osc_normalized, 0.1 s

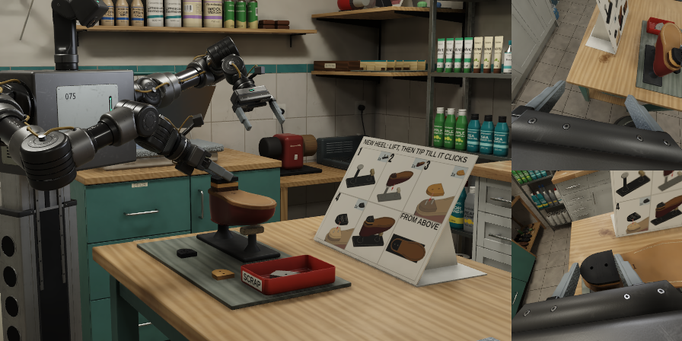R 524 73 183, 36 76 -54, 90 -43 1, 63. L 419 421 280, 66 -17 -73, -36 -93 -10, 110. Camera 1592 -1290 466, -57 81 -16, 82 58 0

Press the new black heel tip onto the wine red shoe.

[0.000, -0.001, 0.005, 0.000, 0.000, 0.000, 0.06, 0.000, 0.000, 0.000, 0.000, 0.000, 0.000, -1.00]
